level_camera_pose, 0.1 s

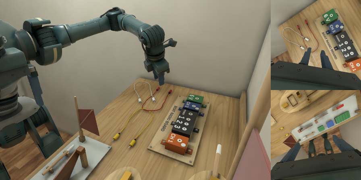R -263 224 305, 0 100 0, -68 0 -74, 110. L 95 335 677, 18 92 34, 39 25 -89, 32. Base. Camera 516, 0 49 87, 100 1 0
R434556326500600500432500426110 L524584419518592534539525411032 B500500500

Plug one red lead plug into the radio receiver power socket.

L529590429523588541559521422032
